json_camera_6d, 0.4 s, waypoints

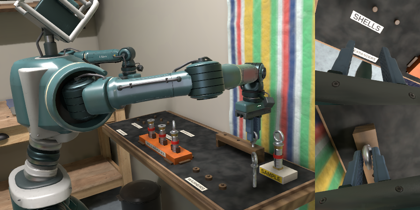R 312 101 1036, 7 97 25, -87 18 -45, 16. L -117 -25 1469, 9 96 25, 68 13 -72, 42. Base. Camera 484, -8 -96 -25
{"right": {"position": [0.312, 0.101, 1.036], "rotation": [0.480, 0.185, -0.857, -0.874, 0.184, -0.450], "gripper": 0.016}, "left": {"position": [-0.117, -0.025, 1.469], "rotation": [0.728, -0.235, 0.644, 0.680, 0.129, -0.722], "gripper": 0.042}, "base": [0.000, 0.000, 0.000]}

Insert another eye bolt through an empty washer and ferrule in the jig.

{"right": {"position": [0.311, 0.098, 1.035], "rotation": [0.480, 0.185, -0.857, -0.874, 0.184, -0.450], "gripper": 0.007}, "left": {"position": [-0.117, -0.025, 1.469], "rotation": [0.728, -0.235, 0.644, 0.680, 0.129, -0.722], "gripper": 0.042}, "base": [0.000, 0.000, 0.000]}
